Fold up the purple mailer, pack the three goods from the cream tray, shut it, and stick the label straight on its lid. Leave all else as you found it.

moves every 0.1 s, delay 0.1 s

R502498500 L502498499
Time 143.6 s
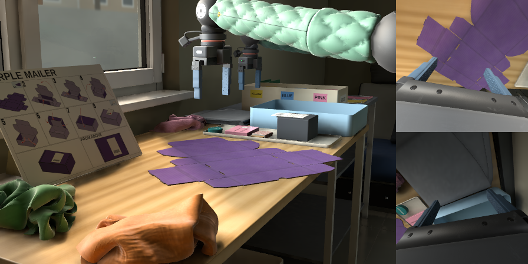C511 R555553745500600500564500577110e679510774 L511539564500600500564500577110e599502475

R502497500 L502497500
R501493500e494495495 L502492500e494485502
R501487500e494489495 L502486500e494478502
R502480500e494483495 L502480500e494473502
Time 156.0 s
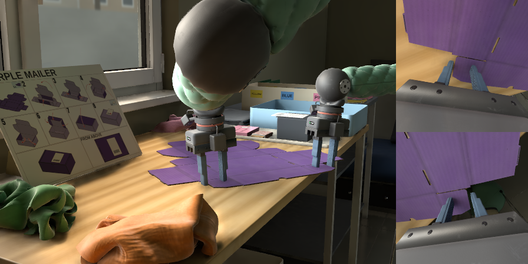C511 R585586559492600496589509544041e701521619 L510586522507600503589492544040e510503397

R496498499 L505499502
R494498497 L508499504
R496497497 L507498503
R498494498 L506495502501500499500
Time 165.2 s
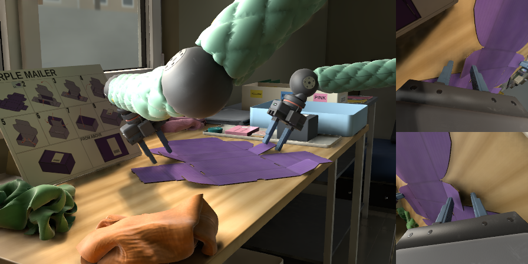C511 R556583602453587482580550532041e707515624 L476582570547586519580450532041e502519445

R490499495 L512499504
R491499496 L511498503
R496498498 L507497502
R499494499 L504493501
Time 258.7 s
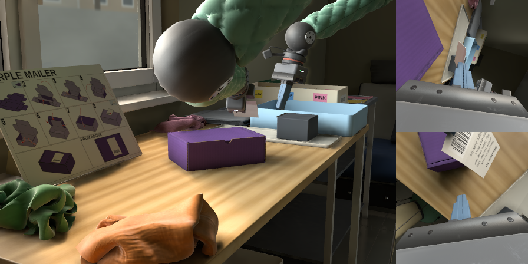C511 R560553600475596489460500592000e678447655 L533546592519539590510408538000e504510418

R464495506505500491500 L487501475501479500500e562538472
R462495505505501490500 L486501473500477500500e567538475
R459496506505501489500 L485501469500474499500e577539479
R462495506505500490500 L484501470501474499500e580538485
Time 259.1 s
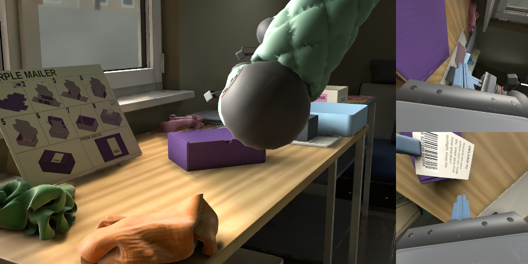C511 R545552603488599495461500592000e658443649 L527547581493538592498408538000e529525404

R469495505504500492500 L487501474501478500500e579535495
R480496504503501495500 L492500482500484500500
R491498502 L497500492
hold
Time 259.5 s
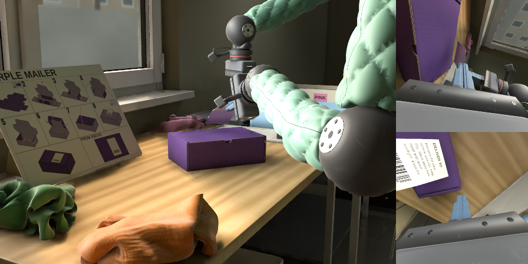C511 R531550605500600500461500592000e641442642 L521548570467538586486407535000e559537399

L501499501500499501500
hold
hold
hold
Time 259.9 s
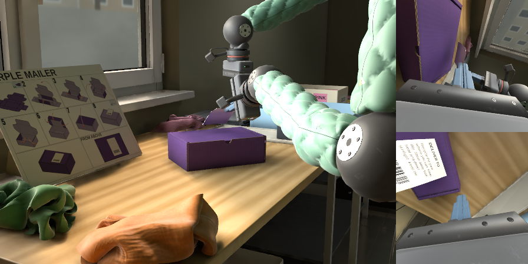C511 R531551605500600500462500592000e639442641 L521548570464538585486407535000e562539399

R502498500
R503498501
R504498502
hold
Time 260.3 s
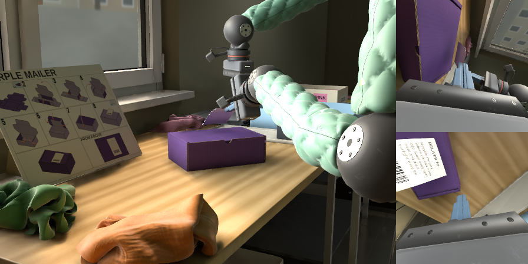C511 R531550605500600500462500592000e640442642 L521548570464538585486407535000e563539399

hold
hold
R490502488 L503510498
R479506476e472511482 L504521497501501500500
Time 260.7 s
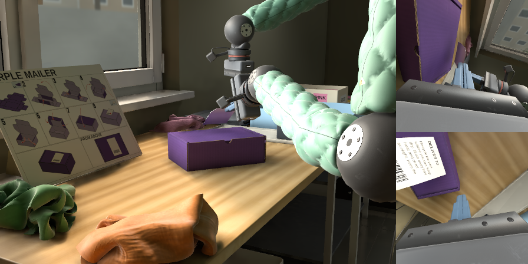C511 R531550605500600500462500592000e640442642 L521548570464538585486407535000e563539399

R471510466e463513475 L504524494
R468512465500500500500 L504522492
R473518470 L505518493
R481523478 L504515495
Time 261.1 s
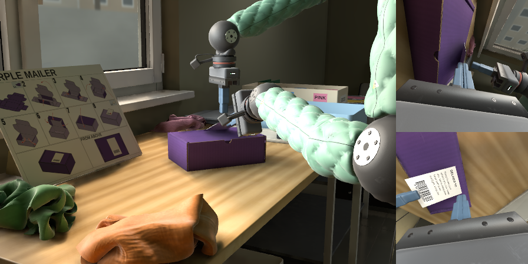C511 R518556592501600500461500592000e628446633 L522559568465537586486407534000e567539397

R491523489 L503510498
R498520496e491517488 L502505499
R501514500e494511492
R501510500 L502499499
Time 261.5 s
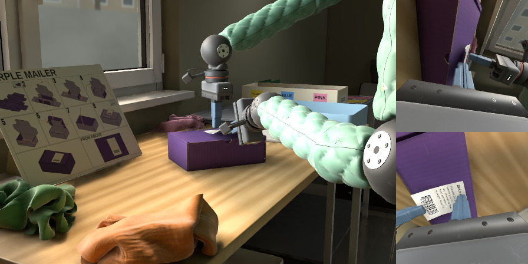C511 R514566588501600500462500592000e621454627 L523563567465537586486407534000e571540397

R501504500
L501498499500500500512
L501497499
L502496496500500500513
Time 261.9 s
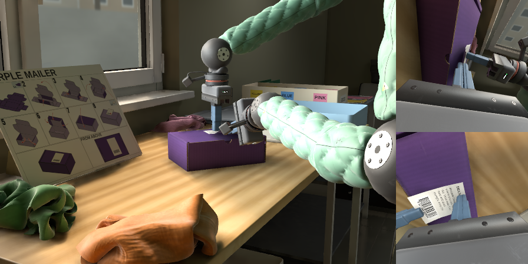C511 R514567588500600500462500592000e621455626 L523563567465537586486407534008e571540396

L508496482e502491486
L514500470500500500494e510486474
L512516473
R502502497 L507531487500500500487
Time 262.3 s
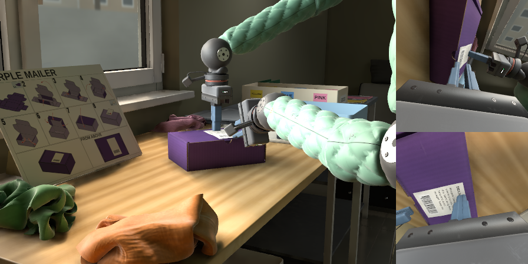C511 R514567588500600500462500592000e621455626 L526563558465537586486407534009e573536390

R506502489 L501530502
R511502478 L498521509
R513503473 L498508507
R513503470e495503495 L499503503
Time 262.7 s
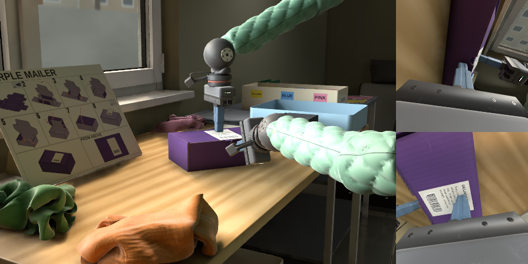C511 R516567583500600501462499592000e621456626 L526574559465537586486407534000e579537390

R513503470
R514503469
R514503469
R513503471
